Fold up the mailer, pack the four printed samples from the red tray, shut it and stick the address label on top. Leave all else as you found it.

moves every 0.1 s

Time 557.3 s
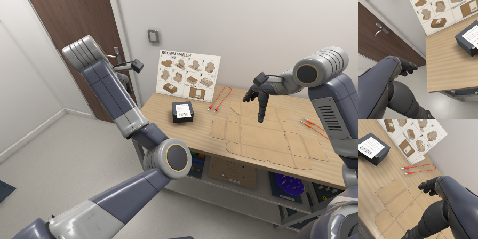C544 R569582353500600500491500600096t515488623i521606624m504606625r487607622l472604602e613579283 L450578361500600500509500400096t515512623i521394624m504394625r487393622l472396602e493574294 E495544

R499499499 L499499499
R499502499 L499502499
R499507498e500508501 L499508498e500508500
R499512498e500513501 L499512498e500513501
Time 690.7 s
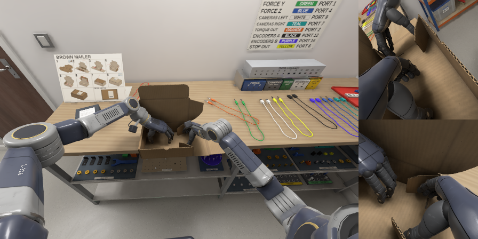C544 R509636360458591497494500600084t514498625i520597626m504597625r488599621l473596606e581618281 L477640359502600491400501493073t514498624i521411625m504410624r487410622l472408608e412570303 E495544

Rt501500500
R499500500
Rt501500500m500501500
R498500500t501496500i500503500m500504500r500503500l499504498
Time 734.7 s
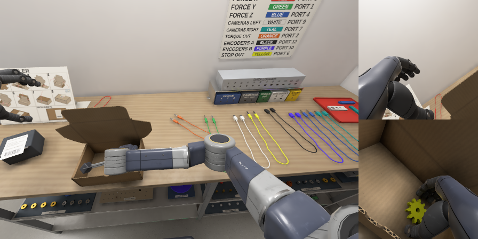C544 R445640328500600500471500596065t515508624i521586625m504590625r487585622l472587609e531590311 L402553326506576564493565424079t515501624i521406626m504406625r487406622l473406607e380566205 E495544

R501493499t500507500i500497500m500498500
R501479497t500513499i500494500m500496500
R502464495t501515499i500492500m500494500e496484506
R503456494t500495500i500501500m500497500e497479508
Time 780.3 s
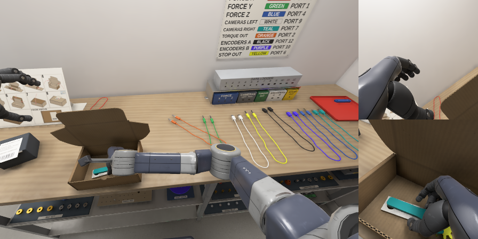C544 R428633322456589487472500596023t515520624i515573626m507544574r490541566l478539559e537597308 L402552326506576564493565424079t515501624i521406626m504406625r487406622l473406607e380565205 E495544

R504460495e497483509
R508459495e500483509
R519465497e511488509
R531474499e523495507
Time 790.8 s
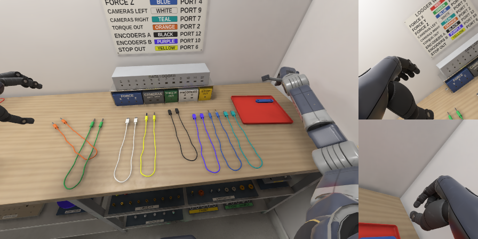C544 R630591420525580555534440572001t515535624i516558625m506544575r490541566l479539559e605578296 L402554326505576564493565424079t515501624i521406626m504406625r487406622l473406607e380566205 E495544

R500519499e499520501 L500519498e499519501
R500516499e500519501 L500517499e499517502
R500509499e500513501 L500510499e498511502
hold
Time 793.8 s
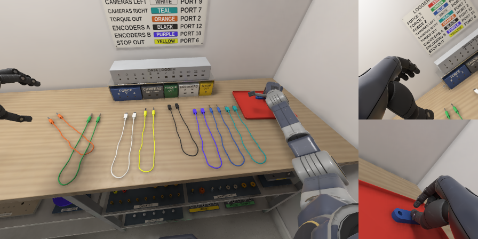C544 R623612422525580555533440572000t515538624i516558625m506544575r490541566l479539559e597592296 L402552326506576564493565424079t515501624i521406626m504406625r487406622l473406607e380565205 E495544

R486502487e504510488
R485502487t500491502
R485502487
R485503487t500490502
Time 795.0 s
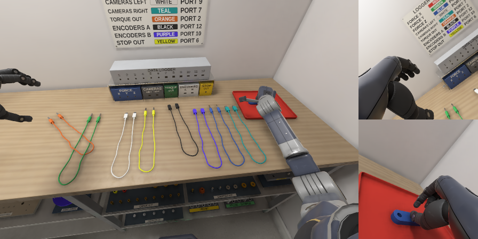C544 R609611411525580555533439572000t515536624i516558625m506544575r490541566l479539559e598602287 L402552326506576564493565424079t515501624i521406626m504406625r487406622l473406607e380565206 E495544

R501489498496498499500t501472500i499516501
R501486498493496498500t501470498i499517500
R500489498490495497500t500477497
R501492499486493495500t499493499e513469510
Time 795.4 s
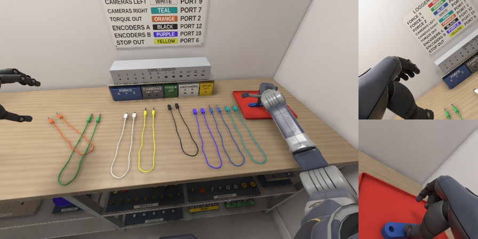C544 R609607410524583550528445578035t516508624i515573625m506544574r490541566l479539559e602595288 L402552326506576564493565424079t515501624i521406626m504406625r487406622l473406607e380565205 E495544

R501495500482491495500t499509500i500501500
R501497500481491495500t499514501
R499498501481491494500t500511501
R499498501481491494500
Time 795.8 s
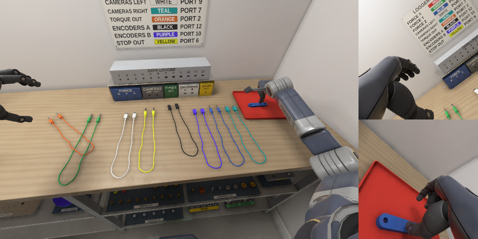C544 R609607410527592529514466593031t515514624i515576625m506544574r490541566l479539559e604581295 L402553326505576564493565424079t515501624i521406626m504406625r487406622l473406607e380566205 E495544

R499498500481491494500t500503500
R499498500481490495500
R500498500483491495500
R500498500490495497500
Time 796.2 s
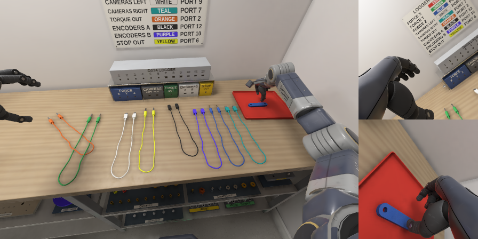C544 R609606409533594504497497600026t515518624i515576625m506544574r490541566l479539559e598571304 L402553326505576564493565424079t515501624i521406626m504406625r487406622l473406607e380566205 E495544

R500499499497498499500
hold
R501500498500500500500
hold
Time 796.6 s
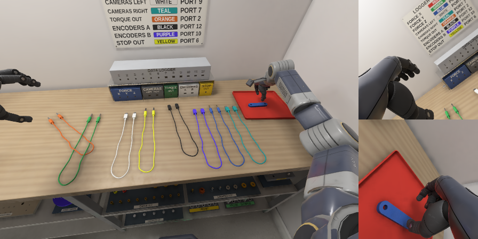C544 R609606409534594502495500600026t515518624i515576625m506544574r490541566l479539559e597569306 L402552325505576564493565424079t515501624i521406626m504406625r487406622l473406607e380566205 E495544

R499500498
R498506492500498500500
R498513486500495500500
R499515487500496500500
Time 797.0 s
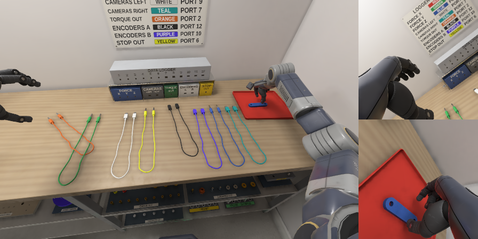C544 R608609406534594503491500600026t515518624i515576625m506544574r490541566l479539559e600573302 L402553326506576564493565424079t515501624i521406626m504406625r487406622l473406607e380566205 E495544

R499514491500498500500
R499514496500499500500
R499512498e501504498
R500507499
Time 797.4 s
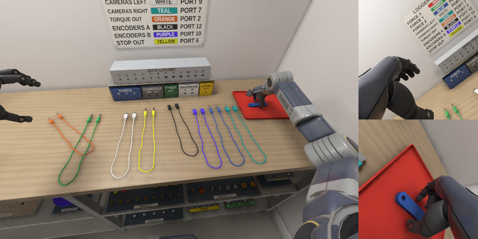C544 R608615404534594504489500599026t515518624i515576625m506544574r490541566l479539559e601576300 L402552326505576564493565424079t515501624i521406626m504406625r487406622l473406607e380565205 E495544

hold
hold
hold
Rt500508500i500492500
Rt500511500i500489500
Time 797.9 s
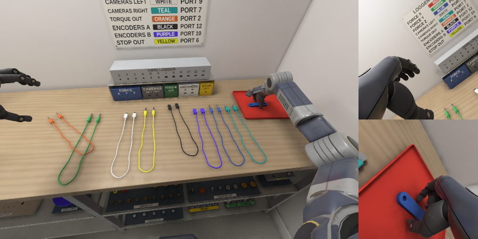C544 R608615405534594504489500599022t515521624i515573625m506544574r490541566l479539559e601576300 L402552326506576564493565424079t515501624i521406626m504406625r487406622l473406607e380565205 E495544

Rt500511500i500489500
Rt501510500i501488500
Rt501500500i501498500
Rt501505499i501493498m500500498r500500498l500501499
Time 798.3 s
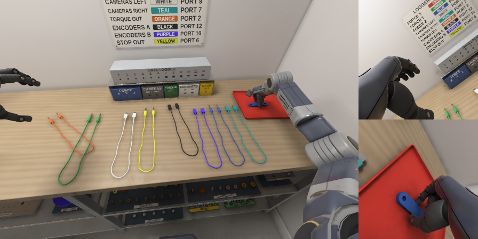C544 R608615405534594504489500599011t515528625i515566626m507544574r490541566l479539559e601576300 L402552326506576564493565424079t515501624i521406626m504406625r487406622l473406607e380565205 E495544

R501502498t501510497i502488496m500500497r500500497l500500497
Rt501513496i502487496m500500497
Rt501515496i502486496m500500497r500500497l501500497
Rm500500497r500500497
Rm500500497l501501498
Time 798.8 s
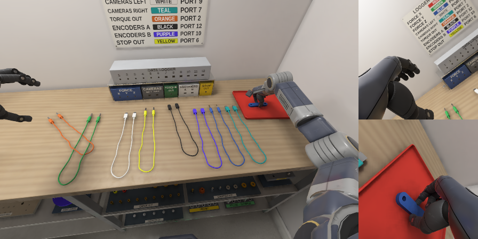C544 R608615405534594504489500599010t514529624i515564625m507544570r490541562l479539555e601576300 L402552326506576564493565424079t515501624i521406626m504406625r487406622l473406607e380565205 E495544

Rm500500497r500500497l500500498
hold
Rt502513496m500500497r500500497l500500498
R501500498
Rm500500497r500501498l500501498
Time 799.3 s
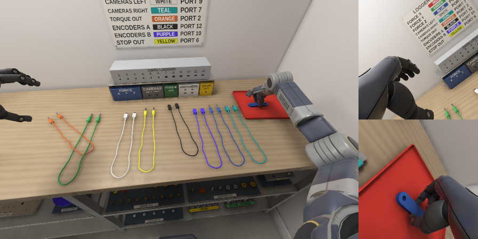C544 R608615404534594504489500599010t515529624i515564625m507544565r490540558l479540553e601576300 L402552326506576564493565424079t515501624i521406626m504406625r487406622l473406607e380565205 E495544

R501494499
R500485499t501512497i502487496m500501498r499501498l500501499
R500477499t500507498i501492498r499501499l500501499
R500474499t500505499i501494499r499502499l500501500
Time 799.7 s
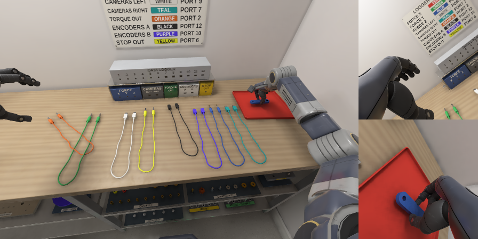C544 R608608404534594504489500599011t515528624i515564625m507545563r490542556l478541551e602574300 L402552326505576564493565424079t515501624i521406626m504406625r487406622l473406607e380565205 E495544

R500479499m500500501r500501500
R499489499r500500501l500500501
hold
hold
hold
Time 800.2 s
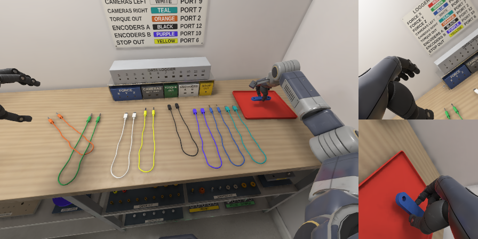C544 R608605404534594503489500599012t515528624i515565626m507545564r490542557l478541552e602571301 L402552326506576564493565424079t515501624i521406626m504406625r487406622l473406607e380565205 E495544

hold
hold
R501499498
hold
R501499498
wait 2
R500499499 L500499499
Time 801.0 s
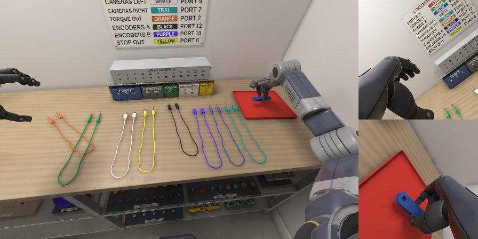C544 R608604404534594503489500599012t515528624i515565626m507545564r490542557l478541552e602571301 L402552326506576564493565424079t515501624i521406626m504406625r487406622l473406607e380565205 E495544

R500495499e500494500 L500495499e499495501
R500488499e500486500 L500488499e499488501
R500480499e499481501 L500481499e499482502
R500474499e499478501 L500476498e499478502
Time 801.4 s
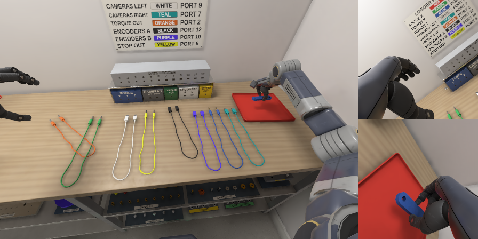C544 R608604404534594504489500599012t515528624i515564626m507545564r490542557l478541552e602571301 L402551326505576564493565424079t515501624i521406626m504406625r487406622l473406607e379566205 E495544

R500477499e499480501 L500477498e499479502
R500482499e499483501 L500482499e500483502
R500483499e498484501 L500483499e500483502
R500481499e499481501 L500481499e500480501
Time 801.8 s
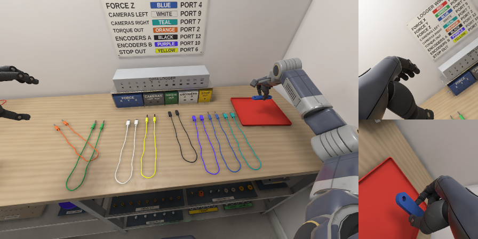C544 R608603404534594504489500599012t515528624i515564626m507545564r490542557l478541552e602570301 L402551326506576564493564424079t515501624i521406626m504406625r487406622l473406607e379565206 E495544

R500480498e500480500 L500480499e500480501
R500479498e500480500 L500479498e500479501
R500480499e499481501 L500480498e500480501
R500484499e499483501 L500485499e500484500
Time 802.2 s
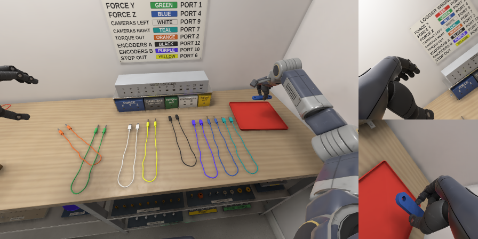C544 R608603404534594504489500599012t515528624i515565626m507545564r490542557l478541552e602570301 L402550325506576564493565424079t515501624i521406626m504406625r487406622l473406607e379564205 E495544

R500492499e499489500 L500492499e501490500
R500498499 L500498499
hold
hold
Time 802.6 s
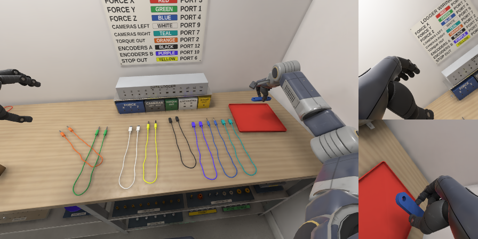C544 R608605404534594503489500599012t515528624i515564626m507545564r490542557l478541552e602571301 L402553326506576564493565424079t515501624i521406626m504406625r487406622l473406607e380566205 E495544

hold
R477500486501499500500
R453502473501497500500
R444503468501497500500t502507498i501493498m500500501e508516486
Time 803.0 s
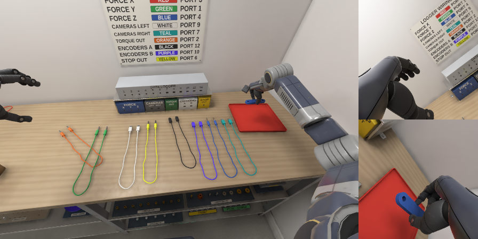C544 R598605399534594505487499599011t515528624i515565626m507545564r490542557l478541552e605575297 L402552326506576564493564424079t515501624i521406626m504406625r487406622l473406607e379566205 E495544

R444503469501497500500t502509498i501492498e504512491
R444504469501497501500t501510498i501490497m500500499r500501499e501510495
R444504469501498501500t501511498i502489497l501500499
R444504469501498500500t501513497i502487496
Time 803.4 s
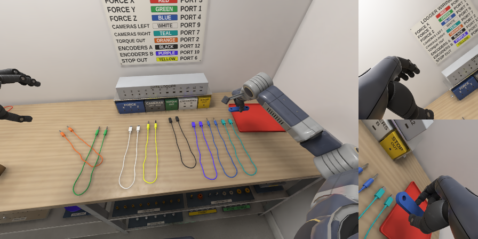C544 R571607384533594510483496598011t516528624i515564625m507545564r490543557l478541551e606580294 L402552326506576564493565424079t515501624i521406626m504406625r487406622l473406607e380566205 E495544

R444504469500497500500t501514496i502486496
R445504469500497501500r500500499l500501500e488505510
R445504469501497501500e485503513
R445504470501497500500e480504516
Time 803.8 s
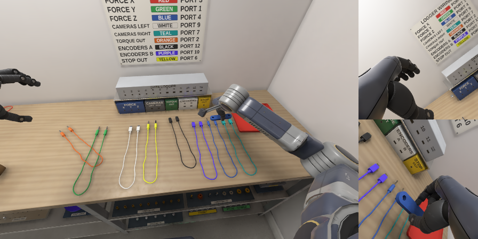C544 R549609373532594512479494598010t516529624i515564625m507545563r490543556l478542551e601583297 L402552326506576564493565424079t515501624i521406626m504406625r487406622l473406607e380566205 E495544

R445504470501497500500e476504519
R445503470e472503521
R445503469500498501500e467504521
R446503469501497501500e463503520
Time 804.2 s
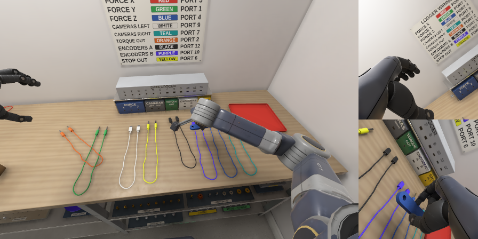C544 R522611358531594515475493596010t516529624i515564625m507545563r490543556l478542551e589585306 L402552326506576564493565424079t515501624i521406626m504406625r487406622l473406607e380566205 E495544

R446504470501497500500e460501520
R446504470501497500500e455500519
R450503472501497500500e455500515
R470502482
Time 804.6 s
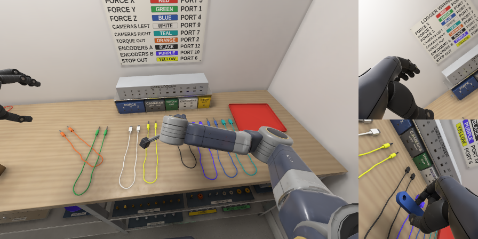C544 R499613346531593518470491595010t516529624i515564625m507545563r490543556l478542551e570586314 L402553326506576564493565424079t515501624i521406626m504406625r487406622l473406607e380566205 E495544

R491500493
Rt500511497i502488496m500500499
Rt499506498i501492498
Rt499505499i501494499m499500500l500499500
